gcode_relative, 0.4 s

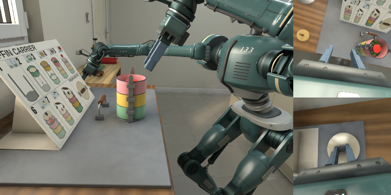R 714 -395 53, 55 -10 -83, -18 -98 0, 23. L 559 167 255, 47 -16 -87, -33 -94 0, 55. Base. Camera 754 648 349, -35 -87 -34, -93 36 4

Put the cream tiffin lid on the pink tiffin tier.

T1 G91 G1 X-17.1 Y12.2 Z75.2 A0.3 B-0.3 C2.5 S0.0
